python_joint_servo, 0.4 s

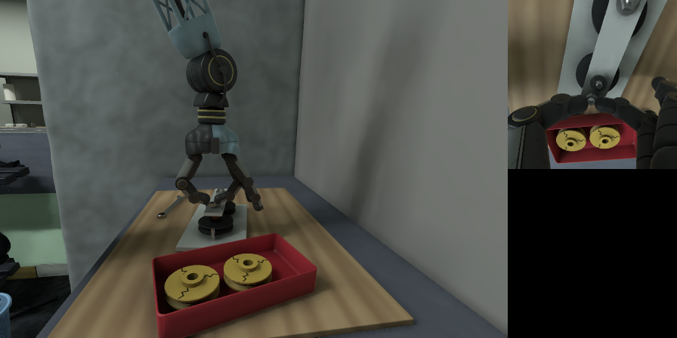R joints -7 38 11 115 -14 28 22, 625 159 107, 0 0 -100, 99 11 0, 8, tips 0 -18 158, 30 97 175, 0 13 160, -30 99 175. Torso joints 542. Camera 629 -373 299, 16 96 -21, 99 -16 2
arm.servo_j([-0.123, 0.658, 0.185, 2.014, -0.238, 0.489, 0.375])
arm.gripper.move(0.008)
arm.move_thumb(0.000, -0.018, 0.158)
arm.move_index(0.030, 0.097, 0.175)
arm.move_middle(0.000, 0.013, 0.160)
arm.move_ring(-0.030, 0.099, 0.175)
torso.move(0.542)

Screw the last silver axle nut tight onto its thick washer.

arm.servo_j([-0.066, 0.631, 0.261, 2.008, -0.299, 0.538, 0.180])
arm.gripper.move(0.000)
arm.move_thumb(0.000, -0.012, 0.155)
arm.move_index(0.030, 0.094, 0.176)
arm.move_middle(0.000, 0.003, 0.155)
arm.move_ring(-0.030, 0.097, 0.176)
